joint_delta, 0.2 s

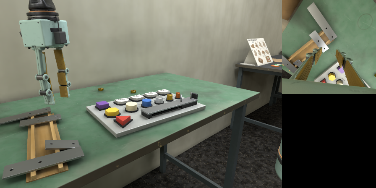R joints 42 51 73 0 58 12, 728 -628 944, -3 2 -100, -81 -58 1, 66. Torso joints 107. Base. Camera 891 66 1153, -58 -76 -31, -79 61 0

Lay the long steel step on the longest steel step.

R494548394500542318500
